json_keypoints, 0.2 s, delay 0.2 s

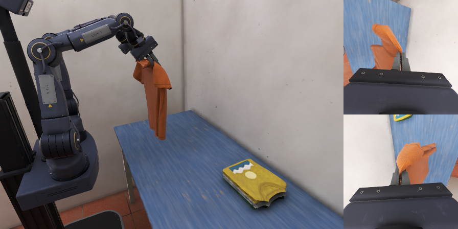R 510 -109 556, 57 0 -82, -82 -1 -57, 4. L 509 185 556, 57 10 -82, 82 1 57, 2. Base. Camera 210 -984 731, 35 84 -42, 92 -40 -4
{"right": {"points": [441.7, -109.8, 654.6, 520.3, -109.2, 563.1, 500.3, -109.4, 549.1]}, "left": {"points": [440.8, 173.8, 653.8, 517.9, 185.4, 561.9, 499.5, 185.2, 549.1]}, "base": [0.0, 0.0, 0.000]}

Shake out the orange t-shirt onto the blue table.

{"right": {"points": [432.3, -109.5, 653.7, 509.2, -108.9, 560.7, 487.2, -109.0, 546.2]}, "left": {"points": [430.7, 173.9, 653.6, 504.7, 185.3, 559.3, 488.0, 185.2, 548.3]}, "base": [0.2, 0.0, 0.000]}
